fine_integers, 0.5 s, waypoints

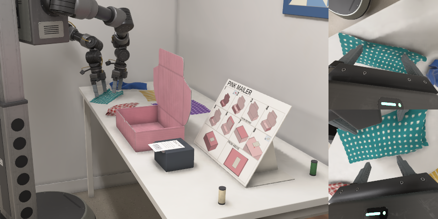R 523 28 837, -10 15 -98, 84 55 0, 73. L 470 114 810, 10 -14 -99, 83 56 0, 110. Base. Camera -785 -1880 1412, 63 72 -29, 75 -66 1
52340,2816,83708,-14234,-26233,-1254,7303,46964,11425,81013,14028,26384,-1204,10997,0,0,0

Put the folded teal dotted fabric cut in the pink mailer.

51599,4599,82559,-14000,-26345,-1230,7303,46909,11535,80393,14030,26386,-1207,7297,-9,0,5
